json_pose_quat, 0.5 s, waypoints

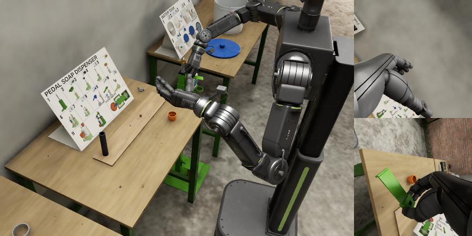R 507 -192 983, 45 10 -89, -29 96 -4, 21, tips 14 22 104, 20 55 105, 6 55 105, -8 36 47, -18 35 43. L 429 365 1350, 55 -82 16, -83 -56 -6, 81, tips 13 10 103, 18 -89 104, 3 -89 105, -11 -90 102, -24 -88 86. Base. Camera 208 1167 1934, 19 -72 -67, -96 -27 3
{"right": {"position": [0.507, -0.192, 0.983], "rotation": [0.237, -0.146, 0.960, 0.017], "gripper": 0.021, "thumb": [0.014, 0.022, 0.104], "index": [0.020, 0.055, 0.105], "middle": [0.006, 0.055, 0.105], "ring": [-0.008, 0.036, 0.047], "little": [-0.018, 0.035, 0.043]}, "left": {"position": [0.429, 0.365, 1.350], "rotation": [0.339, 0.561, -0.323, 0.682], "gripper": 0.081, "thumb": [0.013, 0.010, 0.103], "index": [0.018, -0.089, 0.104], "middle": [0.003, -0.089, 0.105], "ring": [-0.011, -0.090, 0.102], "little": [-0.024, -0.088, 0.086]}, "base": [0.000, 0.000, 0.000]}

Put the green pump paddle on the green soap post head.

{"right": {"position": [0.540, -0.271, 1.041], "rotation": [0.243, -0.037, 0.969, 0.000], "gripper": 0.006, "thumb": [0.016, 0.044, 0.096], "index": [0.018, 0.045, 0.102], "middle": [0.005, 0.043, 0.100], "little": [-0.018, 0.034, 0.043]}, "left": {"position": [0.429, 0.366, 1.350]}}
